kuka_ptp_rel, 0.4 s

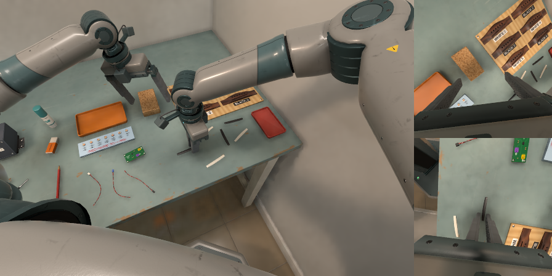R joints 92 -12 -119 90 92 -61 148, 466 175 12, 0 0 -100, 73 68 0, 16. L joints 44 60 -43 110 77 -88 49, 558 364 88, 12 -21 -97, 16 -96 23, 128. Torso joints 722. Camera 122 24 634, 52 16 -84, 29 -96 0

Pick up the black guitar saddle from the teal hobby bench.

R: PTP_REL {A1 0.16, A2 0.01, A3 0.13, A4 0.03, A5 0.24, A6 -0.19, A7 -0.11}
R: GRIP(0.0)
L: PTP_REL {A1 -0.01, A2 0.02, A3 0.00, A4 0.08, A5 -0.01, A6 0.00, A7 0.06}
